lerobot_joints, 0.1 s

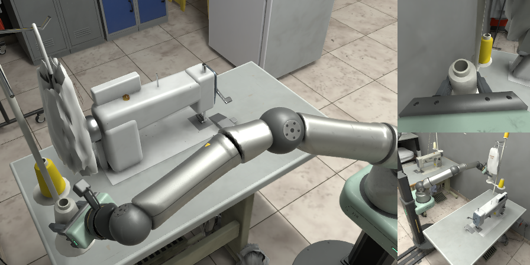R joints 30 65 47 49 -104 63 88, 813 -326 258, 41 -76 -50, -88 -47 0, 51. Torso joints 490. Base. Camera 831 247 992, -39 -60 -70, -83 56 -1
{"j1.pos": 30.1, "j2.pos": 64.8, "j3.pos": 46.7, "j4.pos": 48.9, "j5.pos": -104.2, "j6.pos": 63.5, "j7.pos": 87.5, "grip.pos": 47, "t1.pos": 489.5, "forward.pos": 0.0, "left.pos": 0.0, "turn_left.pos": 0.0}

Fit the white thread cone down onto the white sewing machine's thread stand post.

{"j1.pos": 30.5, "j2.pos": 67.2, "j3.pos": 49.5, "j4.pos": 46.0, "j5.pos": -102.5, "j6.pos": 63.9, "j7.pos": 84.0, "grip.pos": 42, "t1.pos": 489.7, "forward.pos": -0.1, "left.pos": 0.0, "turn_left.pos": 0.0}
